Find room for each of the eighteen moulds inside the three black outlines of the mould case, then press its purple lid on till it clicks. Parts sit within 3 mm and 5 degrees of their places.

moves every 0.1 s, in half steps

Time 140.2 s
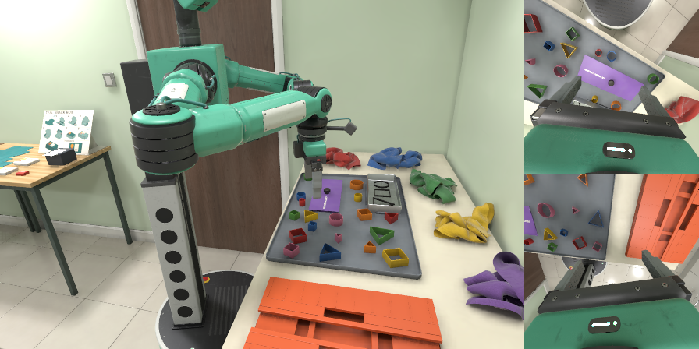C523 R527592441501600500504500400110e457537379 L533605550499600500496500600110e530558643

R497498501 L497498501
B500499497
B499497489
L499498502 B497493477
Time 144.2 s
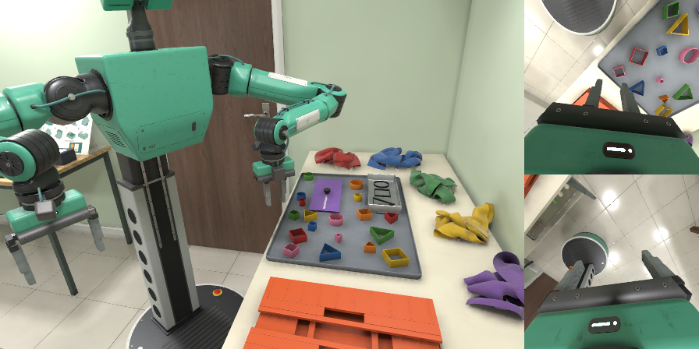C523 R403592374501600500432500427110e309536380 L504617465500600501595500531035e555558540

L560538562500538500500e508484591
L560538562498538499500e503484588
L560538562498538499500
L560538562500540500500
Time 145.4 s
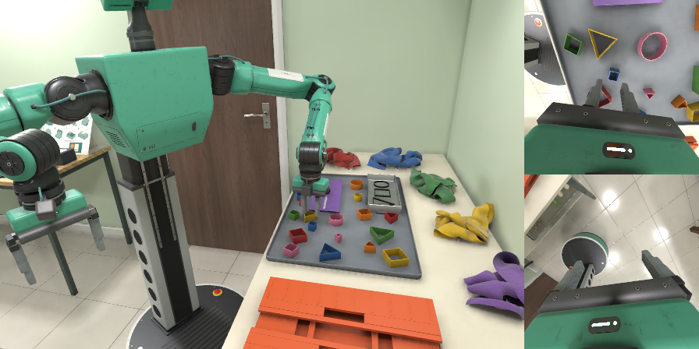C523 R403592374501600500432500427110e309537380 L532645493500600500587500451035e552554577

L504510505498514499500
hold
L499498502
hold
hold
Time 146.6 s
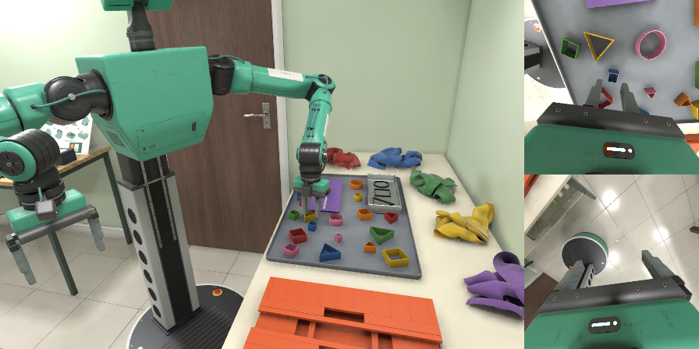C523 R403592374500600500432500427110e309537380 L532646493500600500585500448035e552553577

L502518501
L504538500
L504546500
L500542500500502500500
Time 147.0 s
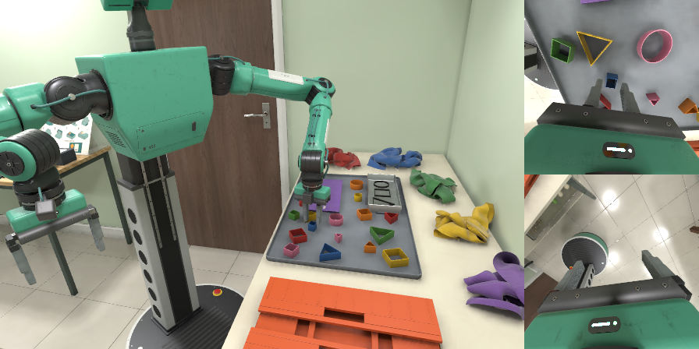C523 R403592374500600500432500427110e309537380 L533653493500600500585500448035e552556575

L499532502
L499518502
hold
hold
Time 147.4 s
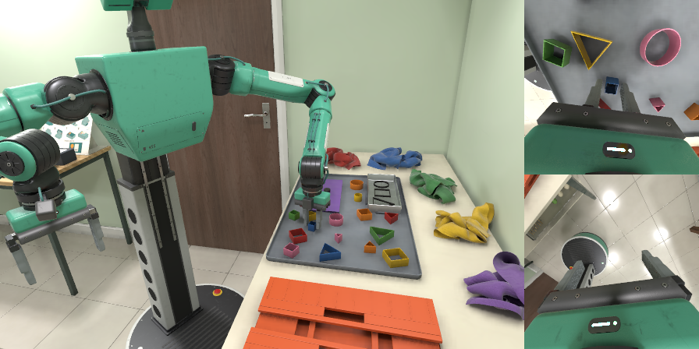C523 R403592374501600500432500427110e309537380 L533657493500600500585500447035e552558574

L499498502500500500485
hold
hold
hold
L499494502
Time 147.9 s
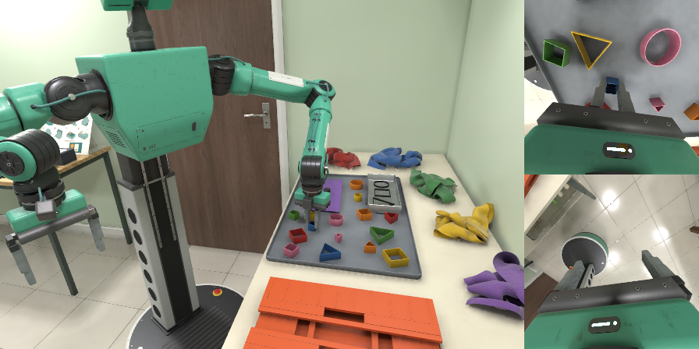C523 R403592374500600500432500427110e309537380 L533657493500600500585500447022e552558574

L499468502
L501440503
L512432511500498500500
L528440524500494500500
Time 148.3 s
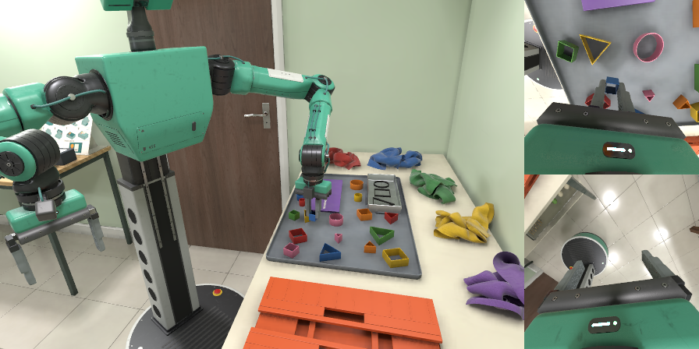C523 R403592374501600500432500427110e309537380 L535646494500600500586500448022e552554577

L552462542500492500500
L573484555500492500500e489464551
L583496561500494500500
L583498561500494500500
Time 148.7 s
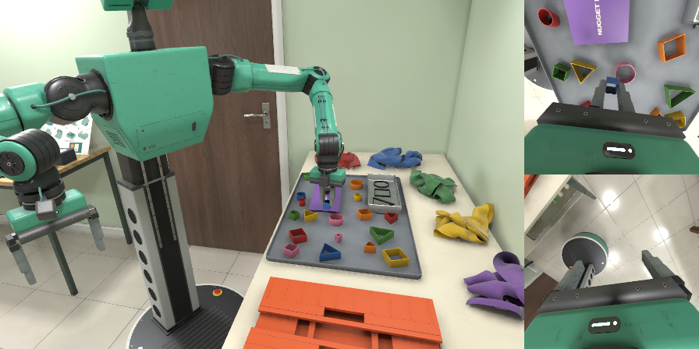C523 R403592374501600500432500427110e309537380 L550642505500600500588500453022e549547588

L582500562500492500500
L582500562500492500500
L584498563501492498500
L585498562499494497500
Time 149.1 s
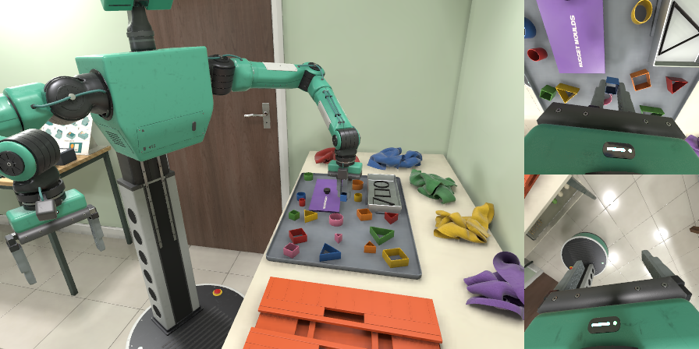C523 R403592374501600500432500427110e309537380 L568642518500600500591500458022e546543597

L583498561498494499500
L583498561500492500500
L583498561500492500500
L583498561501492498500e497494505
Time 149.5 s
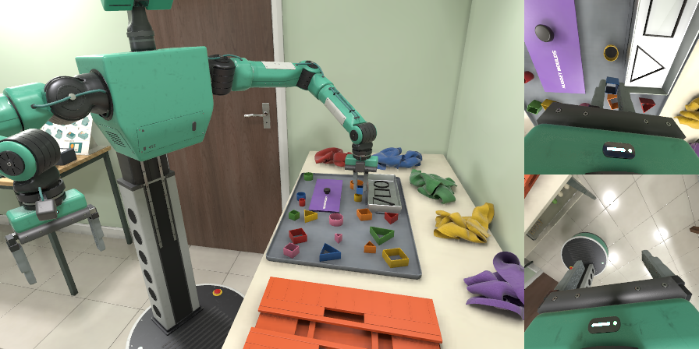C523 R403592374501600500432500427110e309537380 L585643531499600500593501462022e543542601

L584498563501492498500e500496500
L583498561500494500500e503500495
L578500558500494500500e505502491
L572502552501492498500e508504486
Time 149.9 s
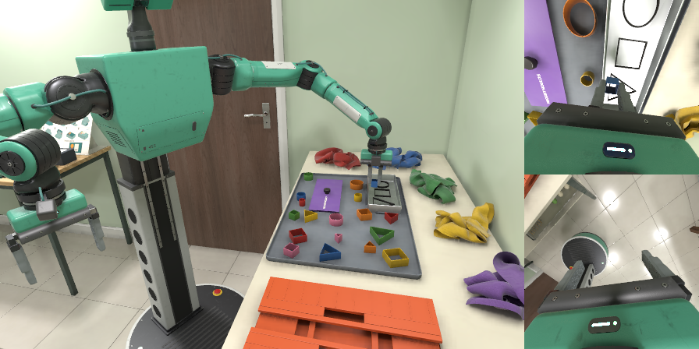C523 R403592374500600500432500427110e310537380 L602643543499600500594501467022e544542600

L559508546501492498500
L545512535501494498500
L531512523499494497500
L521508516
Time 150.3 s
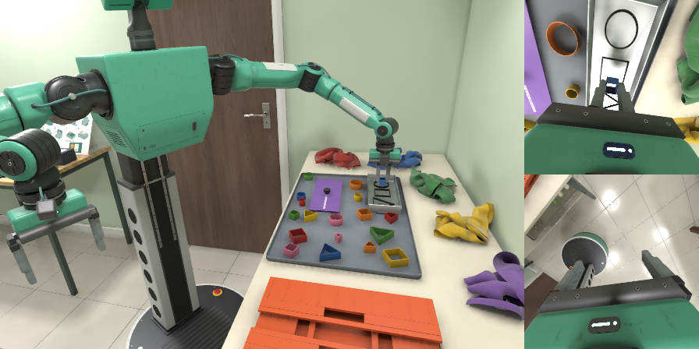C523 R403592374500600500432500427110e309537380 L612645550500600500596500472022e545543597

L509504509500496500500
hold
hold
hold
hold
